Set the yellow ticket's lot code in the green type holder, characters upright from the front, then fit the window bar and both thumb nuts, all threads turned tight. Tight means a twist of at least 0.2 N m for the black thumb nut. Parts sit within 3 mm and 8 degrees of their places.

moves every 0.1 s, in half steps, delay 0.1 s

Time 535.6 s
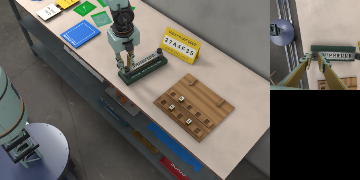C555 R484766469500600500591500541027e446570459

R500500500500494500500
hold
R500500500500478500500
hold
hold
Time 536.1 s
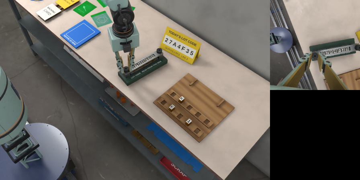C555 R484766469500600500596500528027e446570459

R500500500500510500500
R500500500500524500500
R500500500500522500500
hold
hold
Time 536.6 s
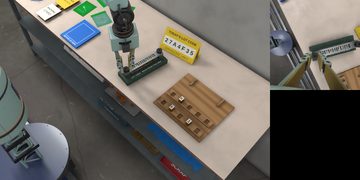C555 R484766469500600500598500520027e446570459

R500500500500504500518
hold
hold
hold
hold
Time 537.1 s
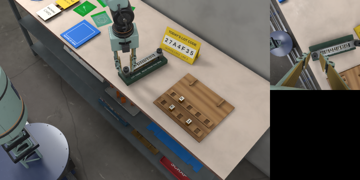C555 R484766469500600500598500518045e446570459

R500494500
R500484500
R500462500
R498442499
R492426499501498503500
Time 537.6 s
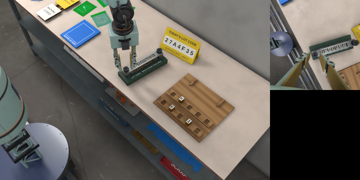C555 R484760469500600500598500518045e443567458

R486422497506498507500
R477430494511496510500
R467444490519496513500
R463466491525496513500
R463484491530498511500
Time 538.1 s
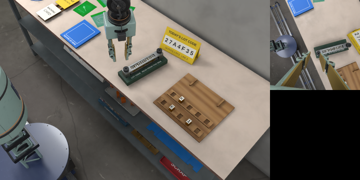C555 R478742468494599510598504521045e430554450

R462496493531500507500
R463500491535502504500
R465502491534504500500
R467502490533504497500
R469500493532506495500
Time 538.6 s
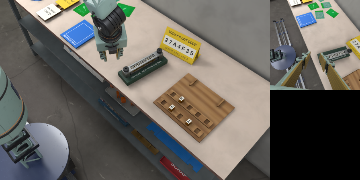C555 R468741466492592538598500520045e431553434

R473500492529508491500
R479500492520506492500
R489500496512504496500
R496502499
R498502499502500501500
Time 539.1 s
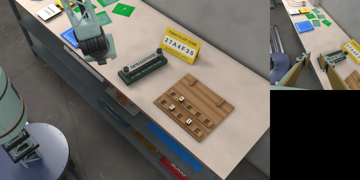C555 R462741464501584554598490514045e433555421

hold
hold
hold
hold
hold
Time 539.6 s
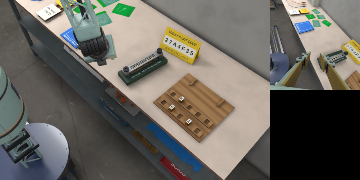C555 R462741464500584554598490515045e434555420

hold
hold
hold
hold
hold
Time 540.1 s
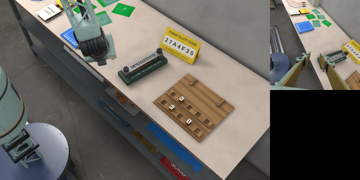C555 R462741464500584554598490515045e434555420

done
